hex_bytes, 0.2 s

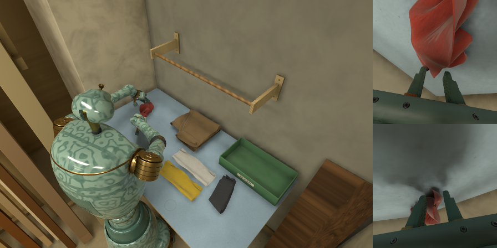R -372 1130 1177, -17 70 70, -98 -5 -19, 33. L -344 1105 1379, 42 82 39, -89 29 34, 34. Base. Camera 1158, -2 70 71, 100 2 0

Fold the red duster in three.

8047FA864800800800B41816802856800800800B18800800800
